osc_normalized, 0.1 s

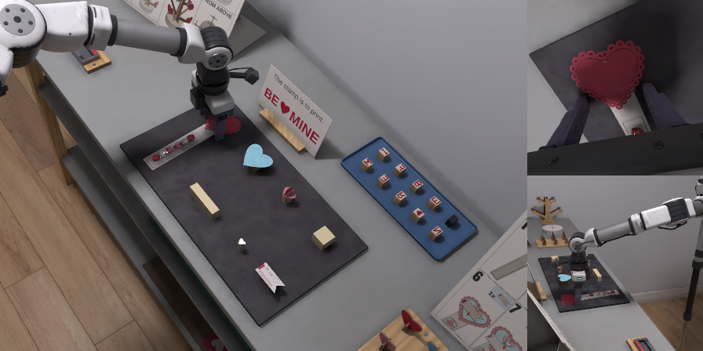R 869 71 22, 0 0 -100, -23 -97 0, 69. Base. Camera 330 -573 1040, 43 37 -82, 74 -66 9

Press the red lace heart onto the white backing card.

[0.000, 0.000, 0.031, 0.000, 0.000, -0.028, -0.26, 0.000, 0.000, 0.000]
